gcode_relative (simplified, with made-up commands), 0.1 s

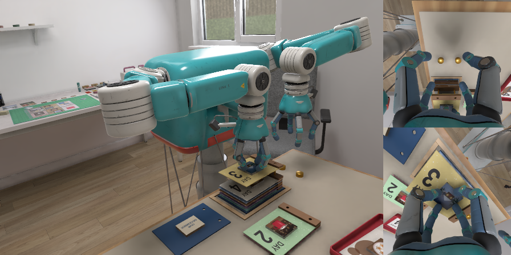R 351 -166 957, 1 -1 -100, -1 100 -1, 34, tips 0 -23 122, 25 0 123, 0 24 122, -25 0 123. L 351 17 974, 1 0 -100, 70 71 1, 79, tips 0 46 124, 46 0 123, 0 -47 123, -47 0 123. Base. Camera 780 -653 1308, -76 55 -36, 61 79 -8

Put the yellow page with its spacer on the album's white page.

T1 G91 G1 X-0.2 Y0.1 Z-0.6 A0.0 B0.0 C0.0 S19.2
T2 G91 G1 X0.0 Y0.0 Z0.0 A0.0 B0.0 C0.0 S79.9
